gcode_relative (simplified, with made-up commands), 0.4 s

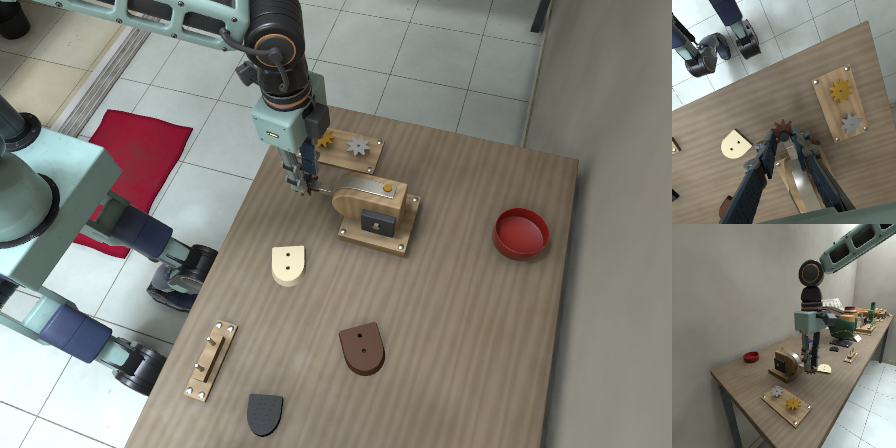R 483 213 97, 0 0 -100, 8 100 0, 26. Base. Camera 734 -160 746, -23 41 -88, 92 38 -6

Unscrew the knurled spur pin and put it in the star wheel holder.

G91 G1 X0.1 Y0.0 Z0.0 A-0.3 B-0.2 C-49.3 S26.4
